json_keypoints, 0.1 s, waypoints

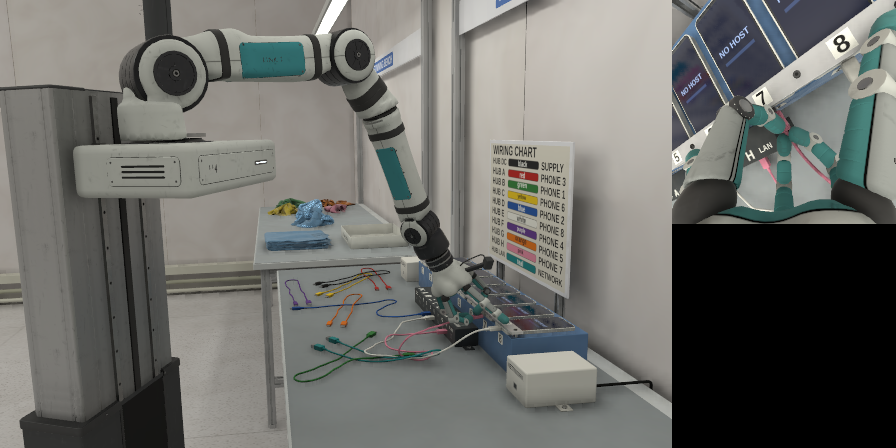R 534 472 935, 46 20 -86, -79 -35 -50, 10, tips 0 -11 131, 112 -36 130, 8 11 132, -8 11 132, -113 -37 129. Base. Camera 586 -832 1366, -27 95 -16, 96 27 -3
{"arm": {"points": [478.1, 447.6, 1038.7, 545.2, 476.8, 942.5, 521.8, 466.5, 927.5], "thumb": [0.0, -11.5, 131.0], "index": [111.8, -36.1, 130.2], "middle": [8.0, 11.0, 132.4], "ring": [-7.7, 11.0, 132.4], "little": [-112.6, -36.7, 129.1]}, "base": [0.0, 0.0, 0.000]}

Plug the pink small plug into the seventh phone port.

{"arm": {"points": [478.3, 447.6, 1037.2, 543.6, 477.1, 940.0, 522.2, 467.7, 926.5], "thumb": [0.0, -13.5, 133.1], "index": [113.9, -36.9, 128.0], "middle": [-4.7, 7.4, 125.2], "ring": [4.3, 8.2, 125.0], "little": [-112.4, -36.4, 128.9]}, "base": [0.2, -0.1, 0.000]}
